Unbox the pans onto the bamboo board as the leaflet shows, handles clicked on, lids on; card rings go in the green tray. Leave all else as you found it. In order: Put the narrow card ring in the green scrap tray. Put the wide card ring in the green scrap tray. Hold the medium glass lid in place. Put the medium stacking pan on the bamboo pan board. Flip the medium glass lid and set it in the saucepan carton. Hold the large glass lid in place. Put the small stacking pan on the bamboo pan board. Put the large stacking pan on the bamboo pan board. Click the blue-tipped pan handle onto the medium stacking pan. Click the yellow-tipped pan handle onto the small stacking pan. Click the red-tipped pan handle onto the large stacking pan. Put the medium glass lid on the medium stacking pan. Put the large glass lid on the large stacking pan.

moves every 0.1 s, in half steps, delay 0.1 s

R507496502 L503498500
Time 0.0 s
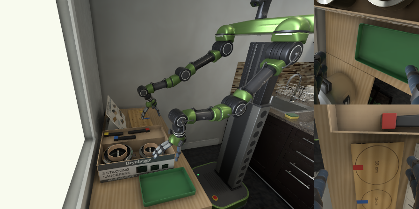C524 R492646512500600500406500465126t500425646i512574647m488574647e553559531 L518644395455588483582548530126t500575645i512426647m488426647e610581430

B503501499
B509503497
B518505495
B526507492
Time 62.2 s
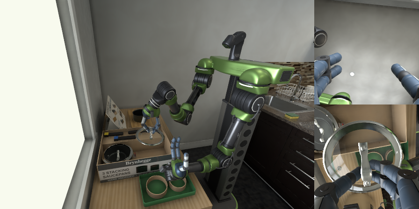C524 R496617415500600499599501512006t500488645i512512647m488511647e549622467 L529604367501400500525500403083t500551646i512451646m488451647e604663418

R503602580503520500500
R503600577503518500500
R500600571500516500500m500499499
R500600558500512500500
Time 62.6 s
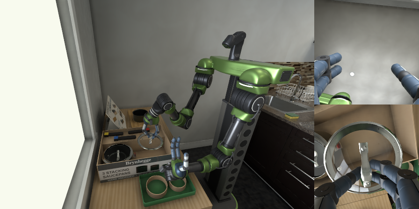C524 R495636429500600500600500499006t500488645i512512647m488511647e554637480 L529604368501400500525500403083t500551646i512451646m488451647e604663418

R499600545500510500500
R502600530
R502600517500504500500t500503499i500498499m500498499
R502598509
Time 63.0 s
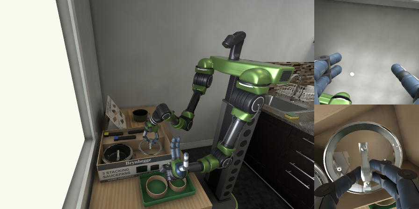C524 R495655438500600500600500493006t500488645i512512647m488511647e560648491 L529604368501400500525500403083t500551646i512451646m488451647e604663418

R501592504
R501584504
R501572502
R501554502
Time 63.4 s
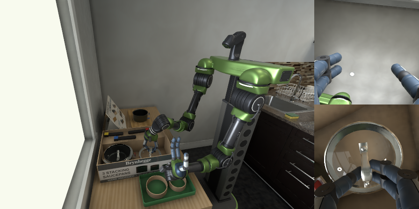C524 R495673439500600500600500492006t500489645i512512647m488511647e564653497 L529604368501400500525501403083t500551646i512451646m488451647e604663418

R503538503
R503520503
R501510502
hold
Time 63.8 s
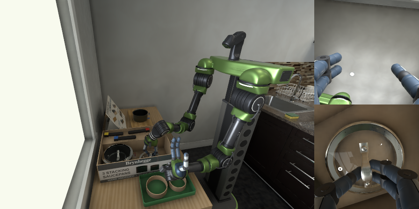C524 R495682439500600500600500492006t500489645i512512647m488511647e566654499 L529604368501400500525501403083t500551646i512451646m488451647e604663418

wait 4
R501500502
hold
R501500502t500503499
R501500502
Rm500498500
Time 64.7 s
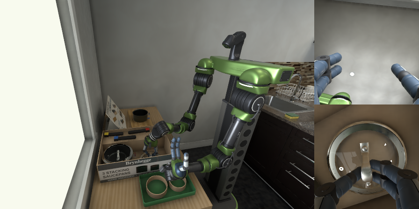C524 R495683439500600500600500492005t500490645i512512647m488511646e567654499 L529604368501400500525501403083t500551646i512451646m488451647e604663418

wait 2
R501500502t500501500i500499500m500499500 Lt500509500i500491501m500491500
Rt500499500i500501500m500500499 Lt500513500i500486501m500486500
Rt500498500i500502500m500502500 Li500488500
Rt500497500i500503500m500504500 Lt500506499i500494499
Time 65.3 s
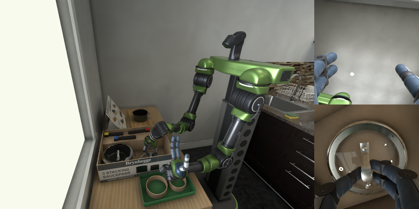C524 R495683439500600500600500492005t500489645i512512647m488511647e567654499 L529604368501400500525501403103t500560646i512441648m488440647e604663418

Rt500496500i500504500m500505500
Rt500490500i500509500m500509500
Rt500483500i500516500m500516500
Rt500477500i500522500m500523500
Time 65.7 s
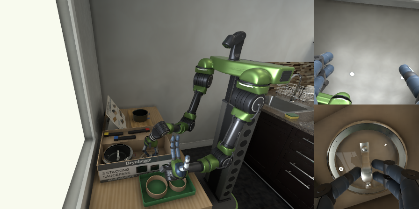C524 R495683439500600500600500492020t500482645i512519647m488518647e567654499 L529604368501400500525501403110t500564645i512437647m488437647e604663418

Rt500474500i500526500m500526500
Rt500473500i500527500m500527500
Rt500473500i500527500m500527500
Ri500518499
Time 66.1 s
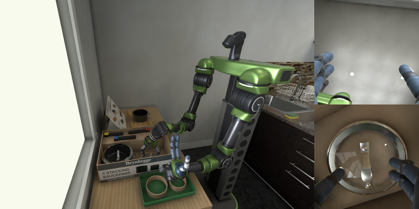C524 R495683439500600500600500492091t500446646i512554648m488553648e567654499 L529604368501400500525501403110t500564645i512437647m488437647e604663418

hold
Rm500503499
L492496499504500502500
L478492493510500505500
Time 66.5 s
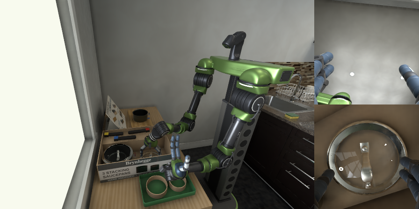C524 R495683439500600500600500492109t500436646i512563647m488563647e567654499 L529604367501400499525501403110t500564645i512437647m488437647e604663418

R501488502 L450486482523500512500
R501472502 L420480471538500517500
R501442502 L395480467554500522500
R501410502 L380482468563500527500
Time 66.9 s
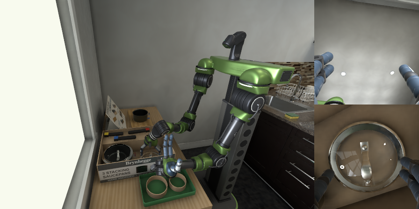C524 R495680439500600500600500492110t500436646i512563646m488563647e566654499 L518602363509402483525519405110t500564645i512437647m488437647e594660416

R500386506 L381490478570502529500
R497376515500502500500 L386500490573502530500
R489386536500504500500 L396512502574502531500
R478406561502508499500 L405520513574500531500
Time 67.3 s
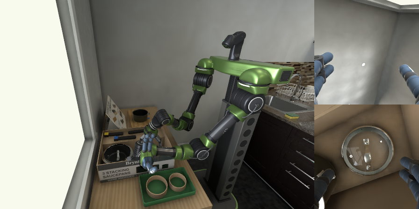C524 R494660440499600500600501491110t500436646i512563646m488563647e562650494 L497602357526422443516561423110t500564645i512437647m488437647e568647416

R464430587502514499500 L414528526574500531500
R451450608500520500500 L423536537574502531500
R444464622500524500500 L431544549576502533500
R442468626500530500500 L439550558576500533500
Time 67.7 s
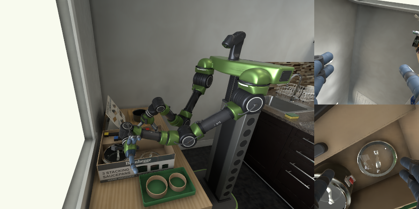C524 R487648456500600499598500482110t500436646i512563646m488563647e555648495 L481609361538462416500591459110t500564645i512437647m488437647e548627420

R445466626500534500500 L444554564576500533500
R449460625503536500500 L449558570576500533500
R460454622503532500500 L452560576576500533500
R470448615503528500500 L454560582576500533500
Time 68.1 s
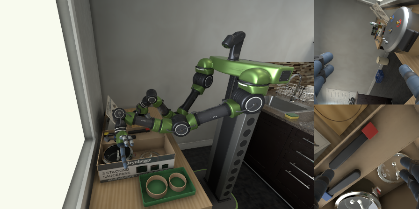C524 R476641479500600500592500462110t500436646i512563646m488563647e547646503 L470621373541512409480598504110t500564645i512437647m488437647e538611424

R480452599501522502500 L454560587576500533500
R487462574501514502500 L456560590575500535500
R494474545 L455558592575500535500
R499486520501502502500 L452554594575500535500
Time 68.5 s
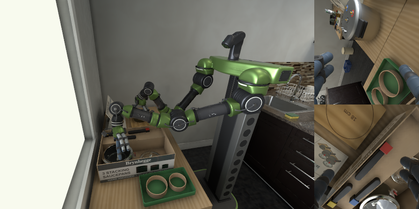C524 R472633497499600500587501450110t500436646i512563646m488563647e539643509 L460635392531564430459576551110t500564645i512437646m488437647e534604424

L449548594576502533500
L445542595576502533500
L440532593574500534500
L439524589570498532500
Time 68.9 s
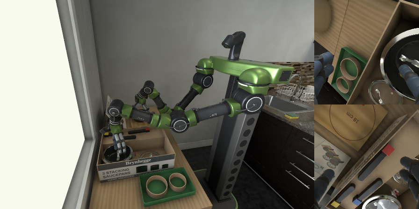C524 R472632498499600500587501450110t500436646i512563646m488563647e539643509 L449644411515593467449536578110t500564645i512437646m488437647e534603420

L445516574560498527500
L456512553547500521500
L473506533531500515500
L489504515
